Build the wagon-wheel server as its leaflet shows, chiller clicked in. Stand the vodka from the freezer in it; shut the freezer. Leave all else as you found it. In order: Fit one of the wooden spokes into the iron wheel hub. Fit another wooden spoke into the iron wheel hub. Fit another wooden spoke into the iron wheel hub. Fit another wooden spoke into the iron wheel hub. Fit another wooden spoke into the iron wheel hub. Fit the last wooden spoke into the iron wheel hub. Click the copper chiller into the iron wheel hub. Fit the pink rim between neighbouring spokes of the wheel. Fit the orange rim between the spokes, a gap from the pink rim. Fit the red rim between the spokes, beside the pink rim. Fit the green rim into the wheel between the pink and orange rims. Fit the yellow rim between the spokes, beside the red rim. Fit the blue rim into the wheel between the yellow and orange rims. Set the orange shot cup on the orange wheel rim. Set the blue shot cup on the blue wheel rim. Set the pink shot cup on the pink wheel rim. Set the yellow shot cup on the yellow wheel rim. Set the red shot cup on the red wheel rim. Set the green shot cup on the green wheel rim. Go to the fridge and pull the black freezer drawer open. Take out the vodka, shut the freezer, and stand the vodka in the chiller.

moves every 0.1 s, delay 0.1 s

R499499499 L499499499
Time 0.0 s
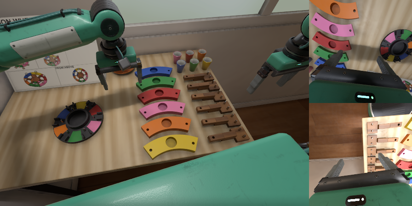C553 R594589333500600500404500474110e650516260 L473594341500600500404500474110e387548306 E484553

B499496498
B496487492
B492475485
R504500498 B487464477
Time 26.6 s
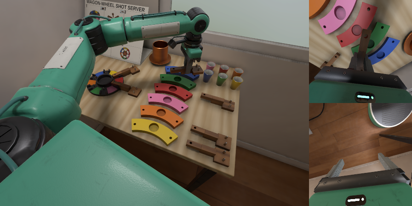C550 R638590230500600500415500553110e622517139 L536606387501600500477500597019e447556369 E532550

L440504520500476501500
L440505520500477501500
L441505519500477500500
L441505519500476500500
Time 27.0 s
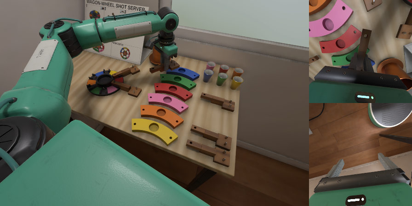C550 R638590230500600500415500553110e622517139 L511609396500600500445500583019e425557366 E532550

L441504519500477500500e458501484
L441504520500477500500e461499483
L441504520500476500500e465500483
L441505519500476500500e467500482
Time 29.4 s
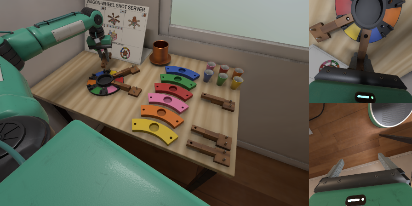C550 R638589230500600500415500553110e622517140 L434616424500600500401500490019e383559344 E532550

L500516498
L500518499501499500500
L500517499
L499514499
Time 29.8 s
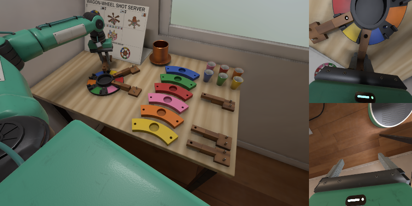C550 R638589230500600500415500553110e622517140 L434621423500600500401500488019e383559344 E532550

L500511499
L500509499
L500507499
L500504499
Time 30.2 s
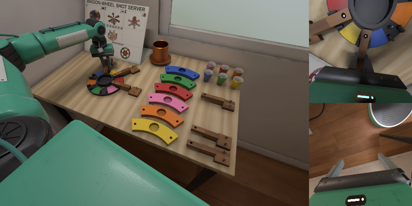C550 R638589230500600500415500553110e622517140 L434627423500600500401500488019e384560345 E532550

hold
hold
L499502499500500500527
hold
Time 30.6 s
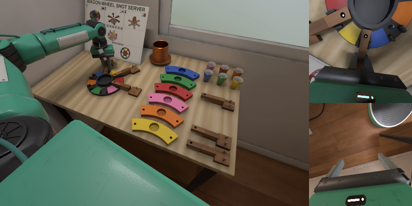C550 R638589230500600500415500553110e622517140 L434628424500600500401500489019e384560345 E532550

hold
L500499499
L500496499
L500487499
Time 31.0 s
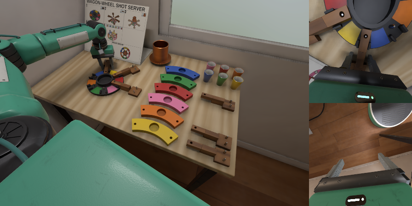C550 R638589230500600500415500553110e623517139 L434629423500600500401500489046e384560345 E532550

L500476499
L502463498
L507456496500498500500
L524466488500495500500
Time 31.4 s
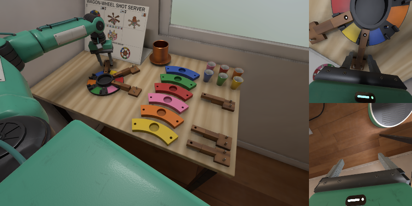C550 R638589230500600500415500553110e622517139 L434619423500600500401500488046e383559344 E532550

L541482480500492500500e507495507
L551494476500489500500e512497510
L553500475499488500500e515498513
L554502474499489500500e518500514
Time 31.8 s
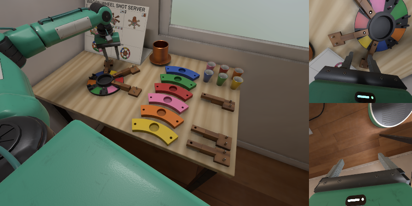C550 R638589230500600500415500553110e623517140 L449610416500600501403500477046e386557347 E532550

L553502475500489500500
L553503475500489499500
L553503475500489499500
L553502474500489500500
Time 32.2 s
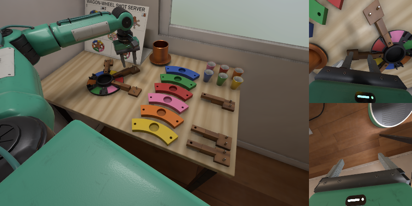C550 R638589230500600500415500553110e622517140 L472611405500600500408500461046e395557353 E532550

L553502474499488500500
L553503475499488499500e536500518
L553503475500489499500
L553502475500489500500
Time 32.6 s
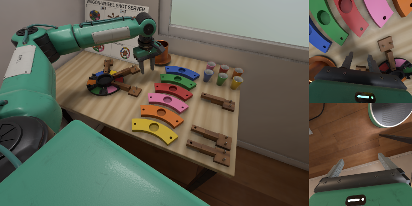C550 R638589230500600500415500553110e622517139 L496613394499600500416499445046e408558360 E532550

L552502475500489500500
L553503475500489499500
L552503475500488499500e546503510
L552502476500488500500e548501508
